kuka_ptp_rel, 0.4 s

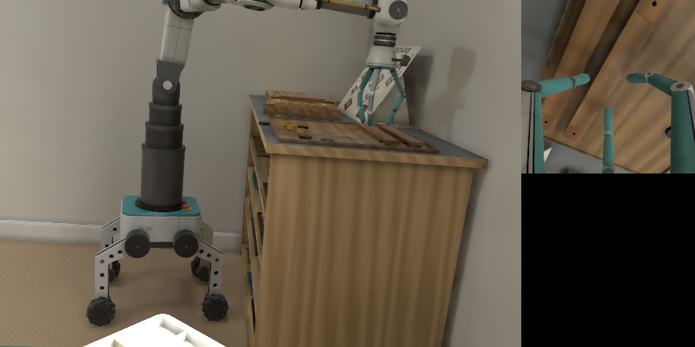R joints 103 74 -104 61 -86 85 -4, 545 -617 847, 0 -1 -100, -99 16 0, 68, tips 0 -40 199, 35 20 199, -35 21 200. Torso joints 273. Base. Camera -105 -1951 1016, 24 94 -23, 97 -22 8

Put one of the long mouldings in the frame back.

PTP_REL {A1 -2.75, A2 -0.12, A3 -0.27, A4 -0.30, A5 1.17, A6 -2.44, A7 0.24}
GRIP(68.4)
